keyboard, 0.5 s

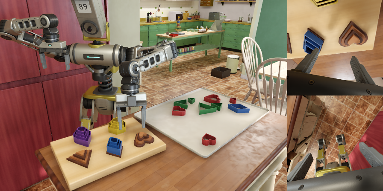R -419 294 1022, 0 100 0, -99 0 16, 110. L -39 428 705, 5 95 -31, 99 0 14, 75. Base. Camera 546, 0 40 92, 100 -1 0

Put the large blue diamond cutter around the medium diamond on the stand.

L> d105 f8 w67 q16
